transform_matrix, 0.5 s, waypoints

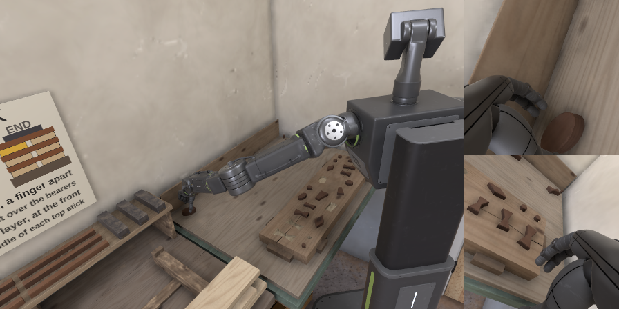R 371 -210 154, 4 2 -100, 86 50 4, 50, tips 13 8 104, 20 70 105, 5 71 106, -9 34 56, -18 33 50. L 331 730 60, -7 22 -97, -96 -29 0, 54, tips 13 -6 105, 20 -73 105, 5 -72 105, -9 -34 55, -18 -34 49. Base. Camera -684 523 837, 88 -2 -47, -8 -99 -11
right matrix: -0.502 0.864 0.040 0.371 0.865 0.502 0.020 -0.210 -0.003 0.045 -0.999 0.154; gripper: 0.050; thumb: 0.013 0.008 0.104; index: 0.020 0.070 0.105; middle: 0.005 0.071 0.106; ring: -0.009 0.034 0.056; little: -0.018 0.033 0.050
left matrix: 0.280 -0.958 -0.068 0.331 -0.931 -0.288 0.223 0.730 -0.233 0.001 -0.972 0.060; gripper: 0.054; thumb: 0.013 -0.006 0.105; index: 0.020 -0.073 0.105; middle: 0.005 -0.072 0.105; ring: -0.009 -0.034 0.055; little: -0.018 -0.034 0.049
base: 0.000 0.000 0.000

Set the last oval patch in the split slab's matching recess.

right matrix: -0.507 0.861 0.039 0.372 0.862 0.507 0.022 -0.210 -0.001 0.045 -0.999 0.154; thumb: 0.013 0.009 0.105; index: 0.020 0.071 0.105
left matrix: 0.275 -0.959 -0.064 0.332 -0.933 -0.283 0.222 0.732 -0.231 -0.001 -0.973 0.039; gripper: 0.039; thumb: 0.013 -0.013 0.105; index: 0.020 -0.063 0.105; middle: 0.005 -0.063 0.105; ring: -0.009 -0.033 0.055; little: -0.018 -0.033 0.050
